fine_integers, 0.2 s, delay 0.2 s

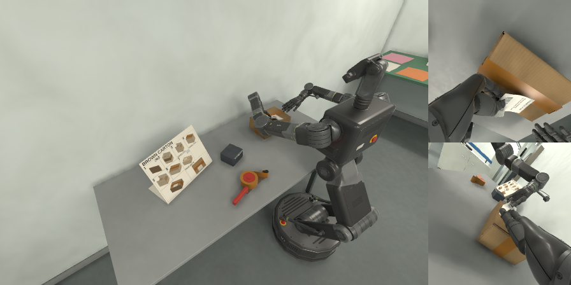R 523 -214 898, -1 33 -95, -2 95 33, 29, tips 55 104 74, 27 143 96, 4 153 102, -18 145 97, -41 125 83. L 541 12 944, -32 -84 -44, 1 -47 88, 0, tips 15 -43 124, 21 -53 125, 5 -53 125, -13 -48 121, -27 -52 109. Base. Camera -394 950 1876, 67 -32 -67, -50 -86 -8
52334,-21371,89829,381,-30949,-5189,2892,5529,10413,7430,2678,14303,9638,396,15305,10248,-1766,14511,9737,-4055,12516,8252,54064,1240,94429,20372,-1909,-3478,0,1512,-4298,12383,2068,-5331,12482,453,-5338,12470,-1251,-4848,12120,-2730,-5174,10948,0,0,0

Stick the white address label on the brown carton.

52307,-18453,88998,380,-30904,-5371,2866,5520,10386,7430,2674,14306,9633,399,15318,10234,-1768,14423,9814,-4059,12530,8253,54064,1239,94440,20362,-1912,-3475,0,1617,-5806,11781,1998,-4235,12003,418,-4902,12181,-1190,-4769,12083,-2704,-5249,10946,-2,2,2
